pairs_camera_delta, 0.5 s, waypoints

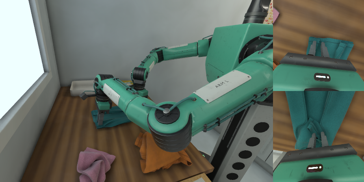R 6 95 806, -7 91 40, -69 -33 64, 18. L -185 152 659, -20 93 32, -41 -37 83, 18. Base. Camera 1227, 8 -91 -41

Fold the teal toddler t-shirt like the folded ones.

R: position x=-17 y=-18 z=+26 rotation rx=+6.2 ry=-2.9 rz=+5.4 | L: position x=-14 y=-19 z=+30 rotation rx=+10.1 ry=-0.1 rz=+5.2 | base forward=+0 left=+0 turn_left=+0.0
